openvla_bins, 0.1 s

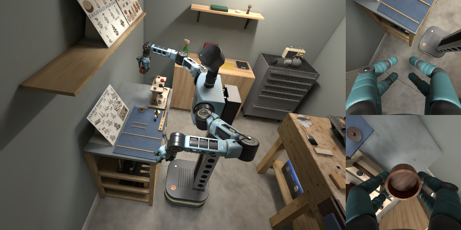R -270 -427 1689, -27 66 70, -60 -68 41, 51, tips 19 -34 130, 19 34 131, -19 34 131, -19 -34 131. L -52 221 961, -31 48 82, 90 -12 41, 21, tips 19 18 131, 19 -19 131, -19 -19 131, -19 18 131. Base. Camera 1155, 11 -73 -67

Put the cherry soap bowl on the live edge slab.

135 115 143 133 129 136 83 128 128 128 128 128 128 128 128 128 128 128 128 128 128 128 128 128 128 48 128 128 128 128 128 128 128 128 128 128 128 128 128 128 128
